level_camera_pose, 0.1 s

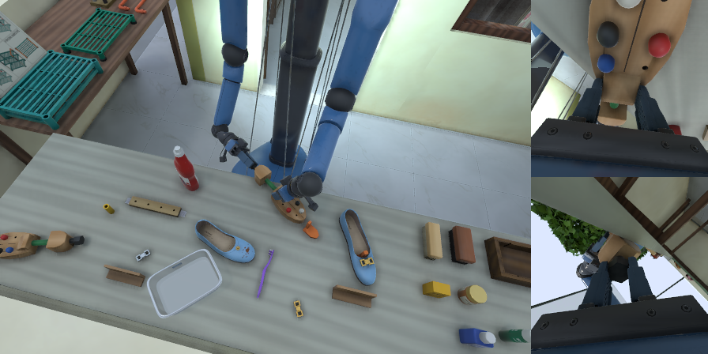R -11 951 617, 64 0 -77, 48 78 40, 27. L 102 926 482, -29 89 35, -77 -1 -64, 48. Base. Camera 980, 4 86 51, 100 -5 0
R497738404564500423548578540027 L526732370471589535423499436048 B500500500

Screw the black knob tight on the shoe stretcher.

R497738404564500423548578540040 L526732370471589534423499437038
